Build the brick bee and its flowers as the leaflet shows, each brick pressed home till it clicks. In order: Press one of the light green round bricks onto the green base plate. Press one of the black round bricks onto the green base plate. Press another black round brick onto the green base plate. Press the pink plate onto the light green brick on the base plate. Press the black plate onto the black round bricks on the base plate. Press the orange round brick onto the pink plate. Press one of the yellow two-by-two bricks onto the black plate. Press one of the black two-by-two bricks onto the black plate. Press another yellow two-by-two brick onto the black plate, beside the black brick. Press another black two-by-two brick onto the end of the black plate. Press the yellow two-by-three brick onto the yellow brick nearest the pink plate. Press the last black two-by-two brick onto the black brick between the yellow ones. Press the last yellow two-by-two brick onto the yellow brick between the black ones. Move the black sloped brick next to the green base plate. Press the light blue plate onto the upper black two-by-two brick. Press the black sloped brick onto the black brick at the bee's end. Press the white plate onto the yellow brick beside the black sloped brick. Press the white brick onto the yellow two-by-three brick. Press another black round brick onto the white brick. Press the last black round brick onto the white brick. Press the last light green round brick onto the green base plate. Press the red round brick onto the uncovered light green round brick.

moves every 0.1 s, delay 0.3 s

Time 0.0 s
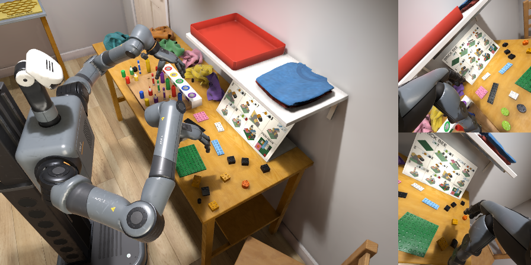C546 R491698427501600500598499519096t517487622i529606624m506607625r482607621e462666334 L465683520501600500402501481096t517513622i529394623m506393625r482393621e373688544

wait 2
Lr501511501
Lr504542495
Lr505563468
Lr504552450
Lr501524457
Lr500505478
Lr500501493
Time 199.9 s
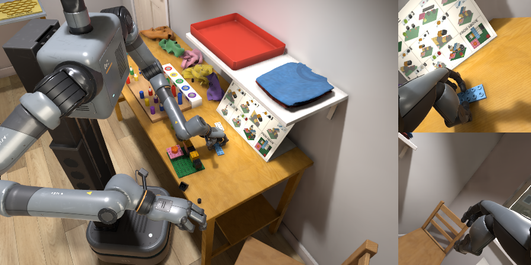C546 R493682340546588489585453478044t517516624i526577625m506577625r487540567e362639344 L520754475502600500418502443010t517473608i526436609m506456568r487459560e443680527

L500495500
hold
hold
hold
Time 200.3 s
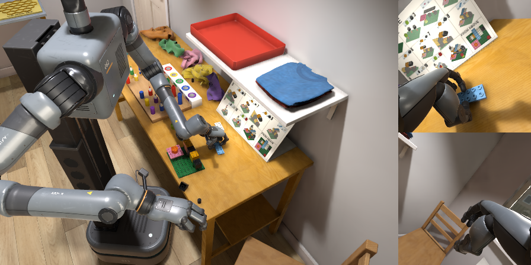C546 R493682340546588489585453478044t517516624i526577625m506577625r487540567e362639344 L521752475502600500418502443010t517473608i526436609m506456568r487459560e443680528

L500489500500503500500
L499478500500506500500
L498474499500510500500
L497476499500514501500
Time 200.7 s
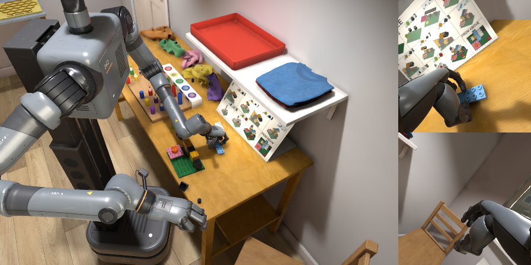C546 R493682340546588489585453478044t517516624i526577625m506577625r487540567e362639344 L520751475502600500417502444010t517473608i526436609m506456568r487459560e443680529

L497478499500517501500e502488524
L496479498500519500500e503487525
L495480497500519500500e502487523
L493481496500518501500e501487520
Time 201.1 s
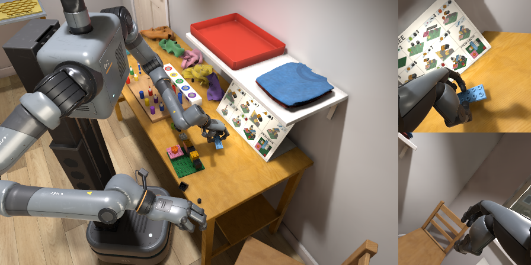C546 R493682340546588489585453478044t517516624i526577625m506577625r487540567e362639344 L519740474501600500408501462010t517473608i526436609m506456568r487459560e443676537

L491483495499518501500e501486519
L490485494499519500500e501486519
L488487493500519500500e501486517
L487490492500519500500
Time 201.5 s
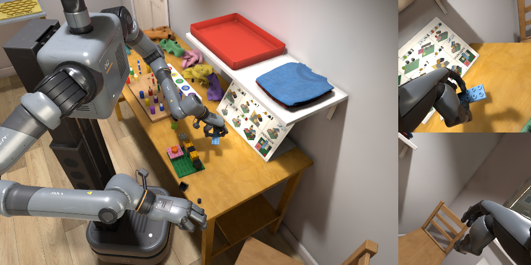C546 R493682340546588489585453478044t517516624i526577625m506577625r487540567e362639344 L516732473501600499401501489010t517473608i526436609m506456568r487459560e444670547

L486494492500518501500
L484496491500518501500
L484498490499518500500
L484501490499519500500
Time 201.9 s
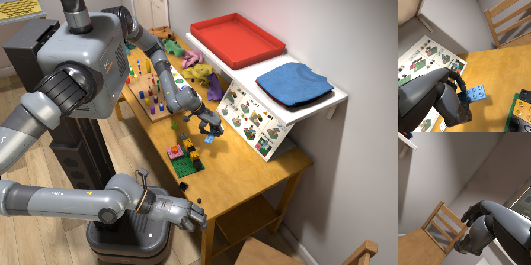C546 R493682340546588489585453478044t517516624i526577625m506577625r487540567e362639344 L511727469501600500402501517010t517473608i526436609m506456568r487459560e444665553

L483502491500519500500
L483504491500519501500
L482505490500518501500e508490505
L482506489500518500500
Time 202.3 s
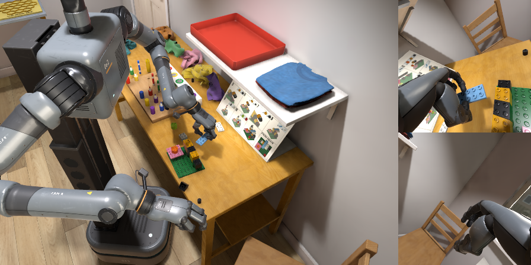C546 R493682340546588489585453478044t517516624i526577625m506577625r487540567e362639344 L504727465501600499409501541010t517473608i526436609m506456568r487459560e444662556

L483507489500517500500
L483507491500516501500
L486506493499512501500
L490504494499509500500
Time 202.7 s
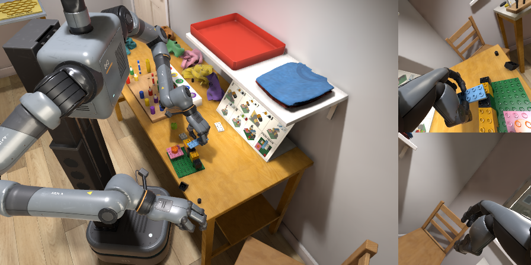C546 R493682340546588489585453478044t517516624i526577625m506577625r487540567e362639344 L497729461500600500423500564010t517473608i526436609m506456568r487459560e447658558

L495502496
hold
L499500500
hold
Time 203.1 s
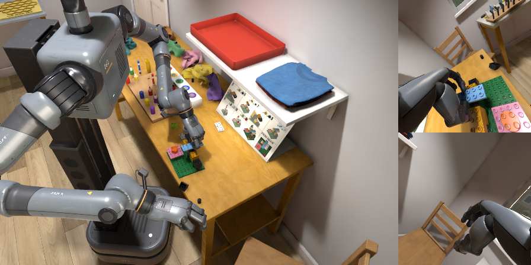C546 R493682340546588489585453478044t517516624i526577625m506577625r487540567e362639344 L492732458500600499435501576010t517473608i526436609m506456568r487459560e449657558

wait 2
L499504501
L498508502500499500500
L499510502
L500509501500499500500
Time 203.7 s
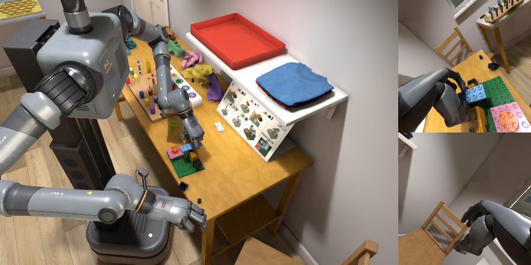C546 R493682340546588489585453478044t517516624i526577625m506577625r487540567e362639344 L491732458500600499435501576010t517473608i526436609m506456568r487459560e448657558

L500506500
hold
hold
hold
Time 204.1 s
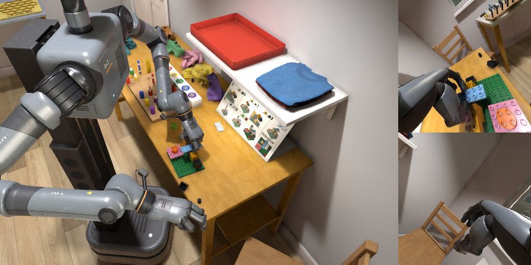C546 R493682340546588489585453478044t517516624i526577625m506577625r487540567e362639344 L491736458500600499434501575010t517473608i526436609m506456568r487459560e447659557

hold
L500501500
L500503500i499504498m500500499r500499500
L500510500
L500517500
L500515501500500500500
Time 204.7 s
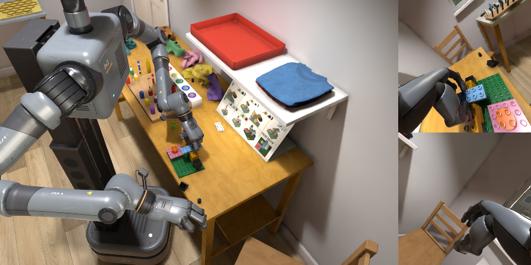C546 R493682340546588489585453478044t517516624i526577625m506577625r487540567e362639344 L491736458500600499434501575010t517473608i526436609m506456568r487459560e447659557

R501501499 L499513501i500502501
L500507501
L500501501
L500500501
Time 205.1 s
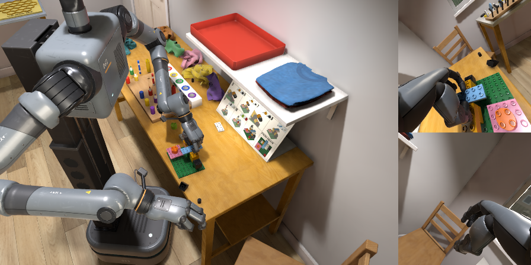C546 R492681340546588489585453478044t517516624i526577625m506577625r487540567e362638344 L491737458501600498434502575011t517473607i526436607m506456567r487459560e446660557

hold
hold
L499501501
R501500500 Lt501497499
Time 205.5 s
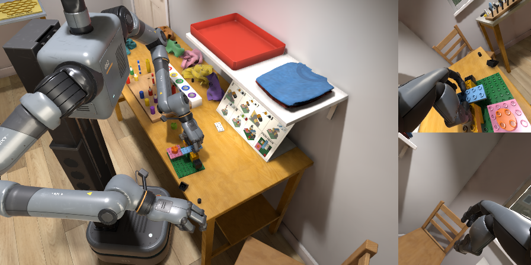C546 R493682339546588489585453478044t517516624i526577625m506577625r487540567e362638344 L491737458500600499434501575010t517473608i525437608m506456567r487459560e446660557

L500500501t500499500i500501500
Lt500501500i500499500
Lt500502500
R500500501 L500499500i500498500
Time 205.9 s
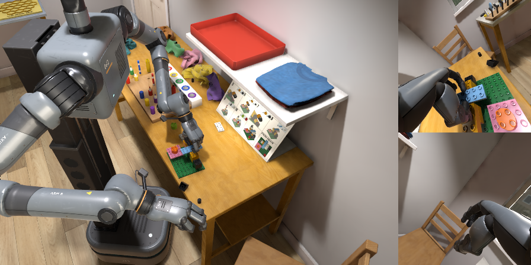C546 R493682339546588489585453478044t517516624i526577625m506577625r487540567e362638344 L491737458500600499434501575010t517473608i525436608m506456567r487459560e446660557

L500494500t500501500
L500489500m500500501r500500501e505493503
L500487500i500499500m500500504r500501504
L500487500t500499499m500500506r500501505
L500491500m500500505r500501505
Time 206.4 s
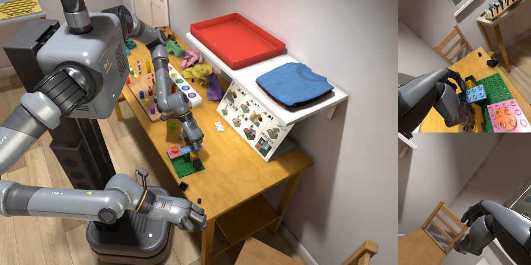C546 R493682340546588489585453478044t517516624i526577625m506577625r487540567e362639344 L491736458500600499434501575013t517475608i526435608m506456567r487459560e446659557

Lm500500503
L500500500m500500502
Lr500500501
Li500499501
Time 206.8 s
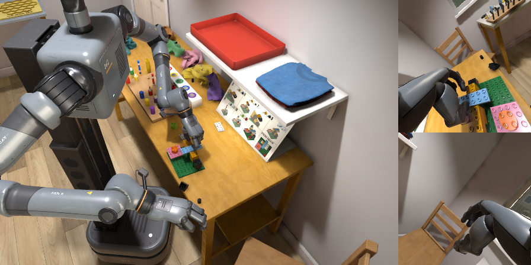C546 R493682340546588489585453478044t517516624i526577625m506577625r487540567e362639344 L491731458500600499434501575012t517474608i526434608m506456573r487460565e448657559

R499500499 Lt500503504i500496506
Lt500513512i501484514
R500500500 Lt500525516i502471515
Lt500532511i502471509
Lt500526503i502478501
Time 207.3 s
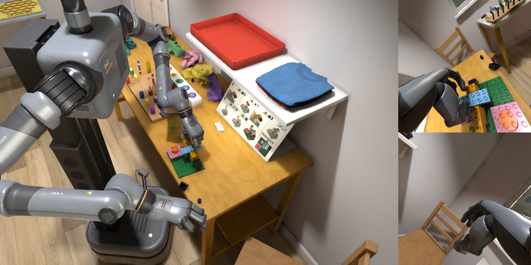C546 R493682339546588489585453478044t517516624i526577625m506577625r487540567e362638344 L491731458500600499434501575015t517475610i526431613m506456575r487460567e448657559

Lt501515498
hold
hold
hold
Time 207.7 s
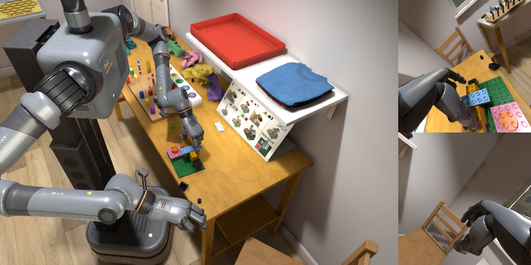C546 R493682339546588489585453478044t517516624i526577625m506577625r487540567e362638344 L491731458500600499434501575063t516507624i529398625m506456575r487460567e448657559

L498496491499498501500t500491502i500503501
L496493481498496503500t499485502i499509501
R500500500 L494493470497492505500t500484501i499511500
L493495462495489507500t500488500i499510500
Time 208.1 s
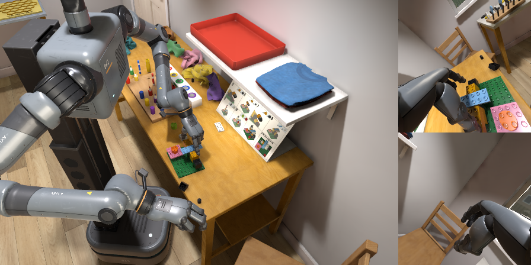C546 R493682339546588489585453478044t517516624i526577625m506577625r487540567e362638344 L491731458500600499434501575069t517512622i529397624m506456575r487460567e448657558

L492499459494487508500t500490499i499509499e500527470
L492503460493486509500t500488500i499511500e497527468
L492509461492486508500t500492500i499511500e490527467
L492514463492486507500i500505500e485525468
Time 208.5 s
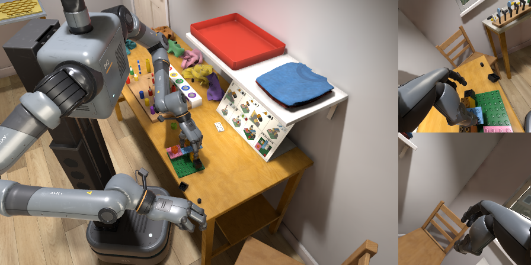C546 R493682340546588489585453478044t517516624i526577625m506577625r487540567e362638344 L488729446493600494426499567047t517496624i528408625m506456575r487460567e448664551

L492522469492487507500i500505500
L494527476493488506500i500504500
L497527486494491504500t500499500
L499521494496494502500t500498500i500503500
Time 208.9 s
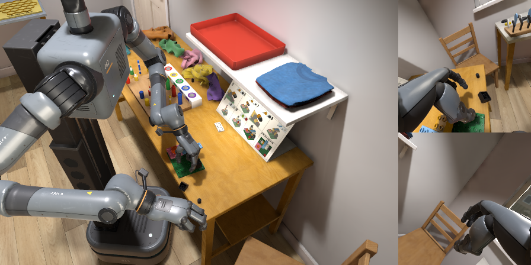C546 R493682340546588489585453478044t517516624i526577625m506577625r487540567e362639344 L484733427483596478413495549031t517485624i527420625m506456575r487460567e443678534

L500512499498497501500t500495499i500506499m500500497r500500497
L500504500t499499500i500500499m500500501r500500501
L500501501i500498500m500500501r500500501
hold
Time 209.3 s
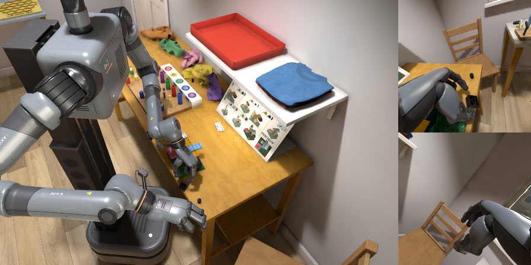C546 R493682339546588489585453478044t517516624i526577625m506577625r487540567e362639344 L483743421480593470408493539028t517484624i526424625m506456575r487460567e438682529

Lt500501500
hold
hold
hold
hold
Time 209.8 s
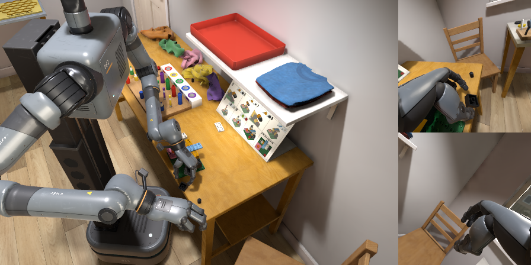C546 R493682340546588489585453478044t517516624i526577625m506577625r487540567e362639344 L483744421480593469408493538027t517484623i526424625m506456575r487460567e437682528

L501507498499501501500
L502514497498502501500
L501517497
L500515499
L500509500
L500504500
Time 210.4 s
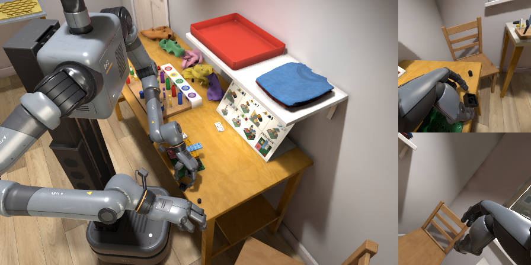C546 R493682340546588489585453478044t517516624i526577625m506577625r487540567e362639344 L483749420479592468409493540027t517484623i526424625m506456575r487460567e437682527

L500501500
hold
hold
L501501501t500494500i499505500
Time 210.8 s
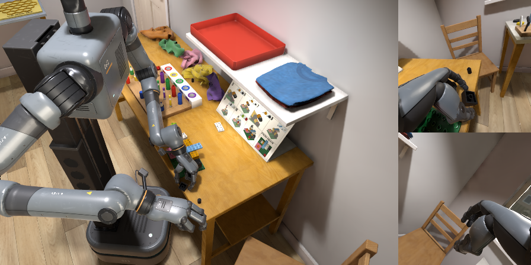C546 R493682340546588489585453478044t517516624i526577625m506577625r487540567e362639344 L483751420479592468409493540027t517484623i526424625m506456575r487460567e437683526

Lt500489500i499511500
Lt500497500i500502500
Lt501494499i500506499m500500498r500500498
Lt501500500i500502500m500500499r500500499
Lt500495499i499507499r500500499
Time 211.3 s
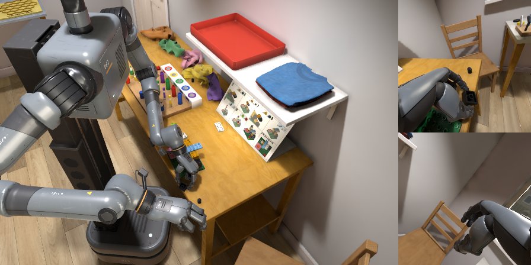C546 R493682339546588489585453478044t517516624i526577625m506577625r487540567e362639344 L483752420479592468409493540017t517477624i526431625m506456575r487460567e437683526

Lt500492499i499509498m500500497r500500497
Lt500490498i499510497
Lt501490498i499510497m500500497r500500497
Lt502490498m500500497r500500497
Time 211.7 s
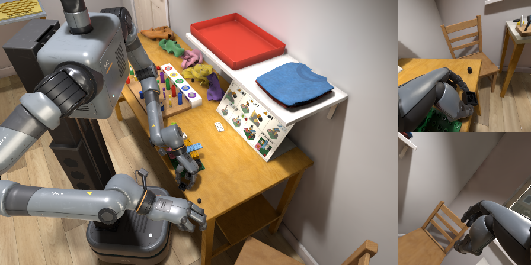C546 R493682339546588489585453478044t517516624i526577625m506577625r487540567e362639344 L483752420479592468409493540015t516476623i525433625m506456573r487460565e437683526

Lm500500497
Lt503490498m500500497r500500497
hold
Lm500500497r500499497
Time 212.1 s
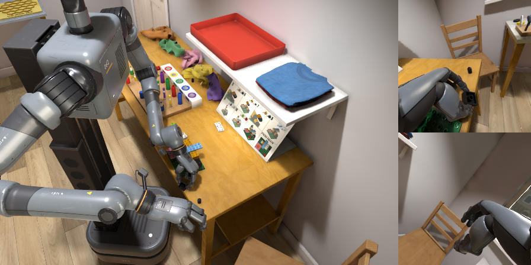C546 R493682339546588489585453478044t517516624i526577625m506577625r487540567e362639344 L483752420479592468409493540014t516476623i525433624m506456569r487460561e437683526

Le505498502
Le516494505
Lm500499498r500499499e526490506
Le531487506
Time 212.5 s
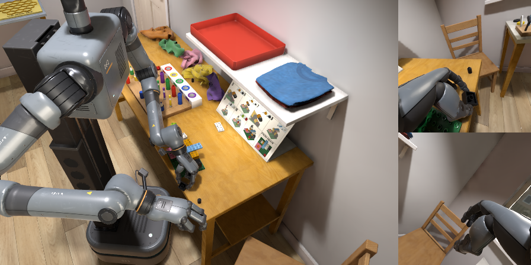C546 R493682339546588489585453478044t517516624i526577625m506577625r487540567e362639344 L483752420479592468409493540014t516476623i525433624m506456566r487459558e437683526

Le532486505
Le531485502
L501497501e522488502
L503494502e512492503
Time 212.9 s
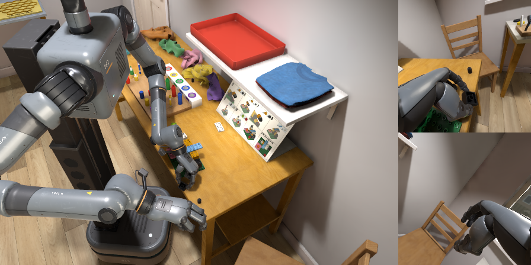C546 R493682340546588489585453478044t517516624i526577625m506577625r487540567e362639344 L483752420479592468409493540015t516476623i525433624m506455564r487458557e446679528

L502493501502501498500
L501494500506502494500
L501495498509502490500
L502496498511503488500
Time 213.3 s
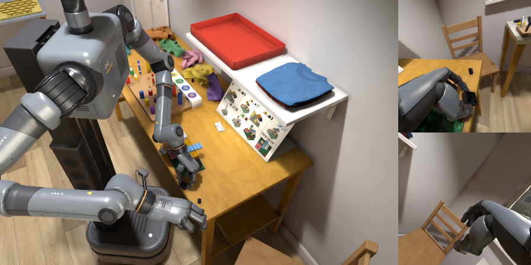C546 R493682340546588489585453478044t517516624i526577625m506577625r487540567e362639344 L484750421480593469409494540015t516476623i525433624m506455564r487458557e456674529

L504496499512503487500
L505495499513503487500
L506496499513503487500e509499484
L506496499512503487500
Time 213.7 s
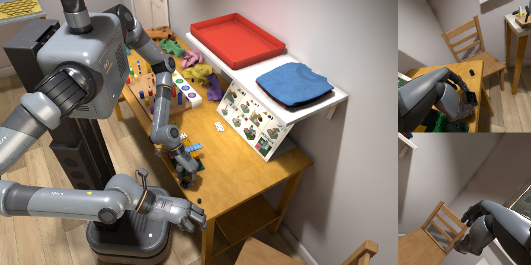C546 R493682339546588489585453478044t517516624i526577625m506577625r487540567e362639344 L486748421493598482410501543015t516476623i525433624m506455564r487458557e457674527

L506496498512503487500
L506497499513503487500
L507497499513504487500
L507498499512503487500
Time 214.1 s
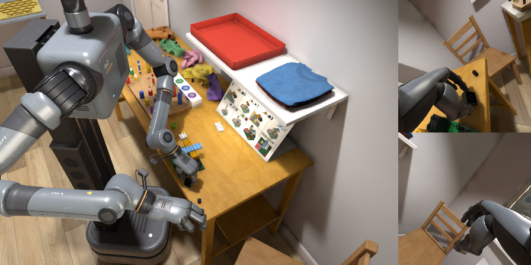C546 R493682340546588489585453478044t517516624i526577625m506577625r487540567e362639344 L489746421514599503413511549015t516476623i525433624m506455564r487458557e461674518

L507499499512503488500
L507499499512503487500
L508499500512503487500e504498482
L508499500512503487500
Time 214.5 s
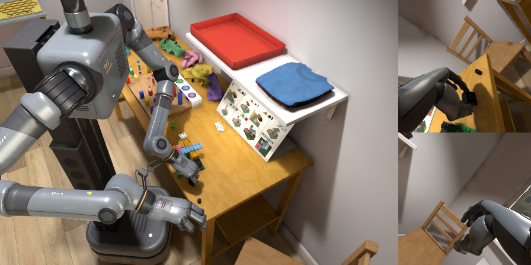C546 R493682339546588489585453478044t517516624i526577625m506577625r487540567e362639344 L493745421531593518418517555015t516476623i525433624m506455564r487458557e461675513

L508499500512503487500
L507499499512503487500
L507500500513503488500
L508501500513503487500
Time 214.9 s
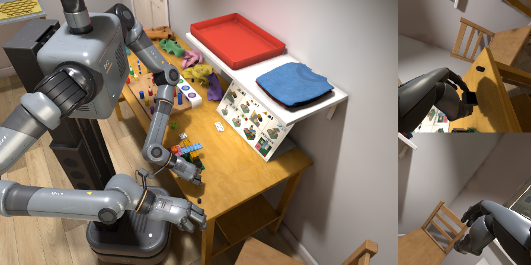C546 R493682339546588489585453478044t517516624i526577625m506577625r487540567e362639344 L497744422552579534426522563015t516476623i525433624m506455564r487458557e462674503

L508501500512503487500
L508501500512503487500
L508503500512503488500
L507504500511503488500
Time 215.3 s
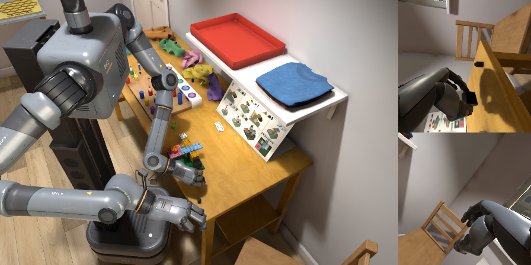C546 R493682339546588489585453478044t517516624i526577625m506577625r487540567e362639344 L501744422567559544433523570015t516476623i525433624m506455564r487458557e461675495

L506505500509503490500
L505505500506502494500
L503504501503501497500
L501503501
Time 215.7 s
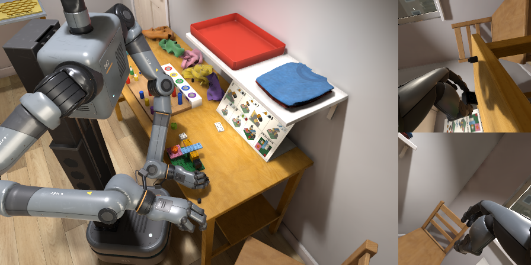C546 R493682339546588489585453478044t517516624i526577625m506577625r487540567e362639344 L505745422578539549440522577015t516476623i525433624m506455564r487458557e457675488

L500503500
L500503500
L500505500
L500506500
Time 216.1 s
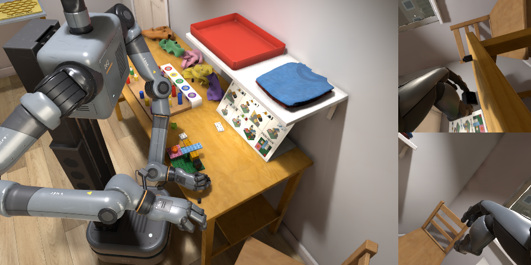C546 R493682340546588489585453478044t517516624i526577625m506577625r487540567e362639344 L506746422579535550441522578015t516476623i525433624m506455564r487458557e455676486

L499505500e498499495
L498504499e500498494
L499502499
hold
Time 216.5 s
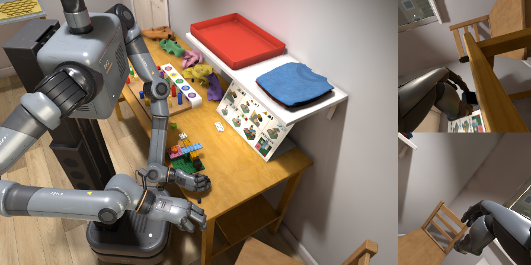C546 R493682339546588489585453478044t517516624i526577625m506577625r487540567e362639344 L506748422579535550441522578015t516476623i525433624m506455564r487458557e454676485

hold
L499501507
L498503513t502493499i499507499r500499499e500505514
L498503510t502494499i499506499r500499500e496506511
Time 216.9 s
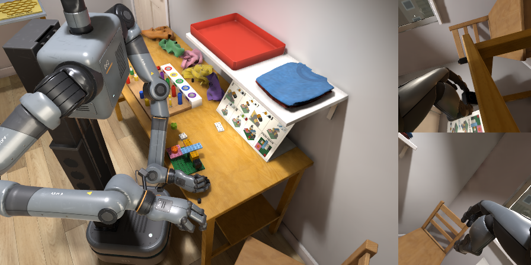C546 R493682339546588489585453478044t517516624i526577625m506577625r487540567e362639344 L505749422579535550441522578015t516476623i525433624m506455564r487458557e454676484

L498502503i499505499m500500501e493504504
L498502498t502495499r500501502e493503499
L497502497t502496499m500501502e493503498
L498501499i499505499m500501502r500501502
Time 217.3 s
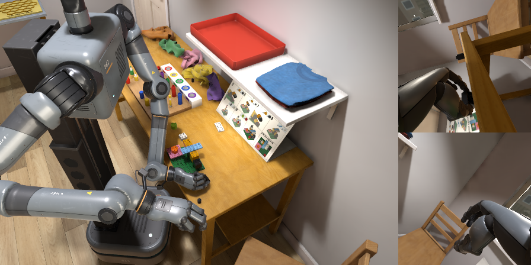C546 R493681340546588489585453478044t517516624i526577625m506577625r487540567e362639344 L505750426579535550441522578015t517476623i525433625m506455564r486457556e453677488

hold
Li499504499m500500502r500500502
Lt501496500
hold
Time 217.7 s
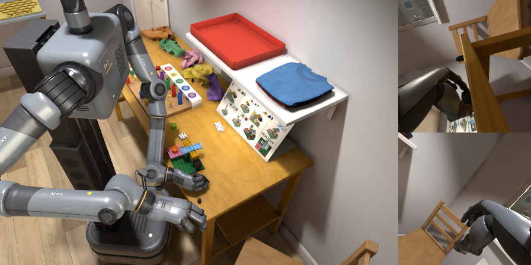C546 R493682339546588489585453478044t517516624i526577625m506577625r487540567e362639344 L504750425579535550441522578015t517476623i525433625m506456566r487458559e451678487

L499501500498500503500
L498502499496500507500m500500501
L498502499495500508500e503502512
L499501499495500508500r500501501
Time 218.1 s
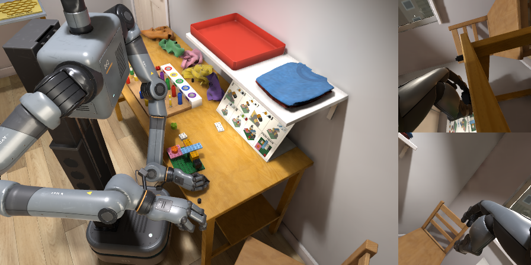C546 R493682339546588489585453478044t517516624i526577625m506577625r487540567e362639344 L503751425579537549441521578016t517476624i525433625m506456567r487458560e451678488

L499501500496500507500
L500501500497500506500
hold
L500501500499500501500
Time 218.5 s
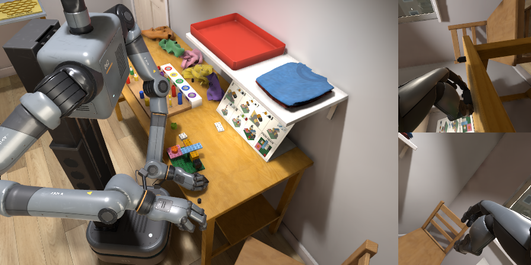C546 R493682340546588489585453478044t517516624i526577625m506577625r487540567e362639344 L503752424574549546439520576016t517476624i525433625m506456568r487459561e453678493

hold
hold
Lt501498500i500502500
L500500500t501500500i500501500
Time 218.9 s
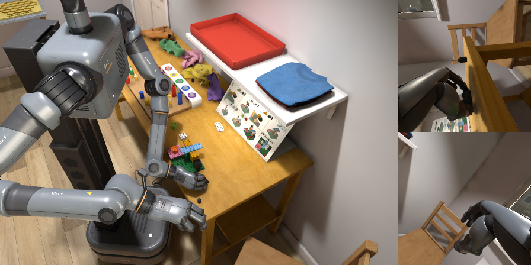C546 R493682340546588489585453478044t517516624i526577625m506577625r487540567e362639344 L503752424572552546438519576015t516476624i525433625m506456568r487459561e454678494

Lt500501500i500499500
Lt500502500i500498500
Lt500503500i500498500
Lt500504500i500497500
Lt501508500i501494500m500500502r500500502
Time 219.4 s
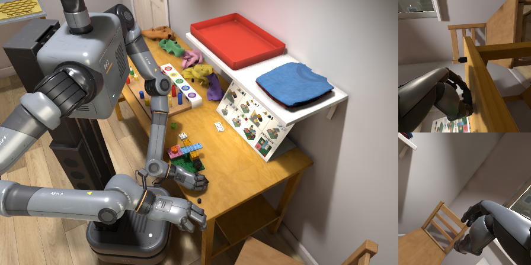C546 R493682339546588489585453478044t517516624i526577625m506577625r487540567e362639344 L503752424572553546438519576017t516477624i525431625m506456568r487459561e454678494

Lt501508500m500500504r500501504
Lt502507500m500500505
Lt502506500m500500504r500500503
Lt503504500r500500502
